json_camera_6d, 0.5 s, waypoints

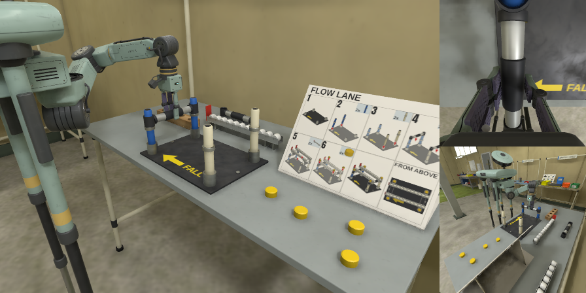R -181 -127 1116, 3 91 42, 70 28 -66, 33. Base. Camera 485, -2 -91 -42
{"arm": {"position": [-0.181, -0.127, 1.116], "rotation": [0.716, -0.309, 0.627, 0.698, 0.282, -0.658], "gripper": 0.033}, "base": [0.000, 0.000, 0.000]}

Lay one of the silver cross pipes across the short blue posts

{"arm": {"position": [-0.181, -0.127, 1.117], "rotation": [0.716, -0.303, 0.629, 0.698, 0.287, -0.656], "gripper": 0.054}, "base": [0.000, 0.000, 0.000]}
